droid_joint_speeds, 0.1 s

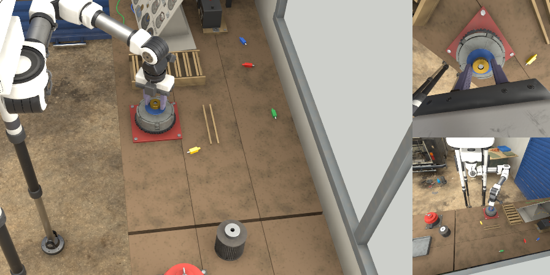R joints -94 93 94 127 90 85 -102, 570 198 900, 0 0 -100, 94 -35 0, 43. Torso joints 660. Base. Camera 627 -1051 2274, 6 63 -78, 100 -2 6

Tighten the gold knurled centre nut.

[0.00, 0.02, 0.02, 0.00, 0.00, -0.02, -2.22, 0.61, 0.000, 0.000, 0.000, 0.00]
